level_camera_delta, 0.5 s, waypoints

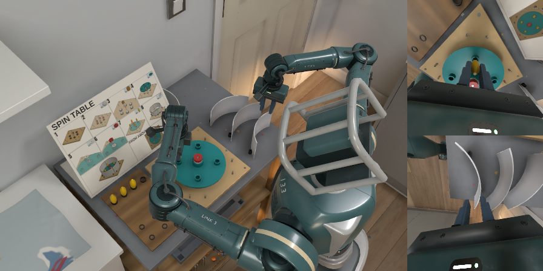R 249 1130 985, 0 100 0, -91 0 42, 24. L -63 1185 819, 0 100 0, 14 0 99, 18. Base. Camera 1282, 2 80 60, 100 -2 0

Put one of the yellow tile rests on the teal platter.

R500500500 L499517500499480500482 B500500500
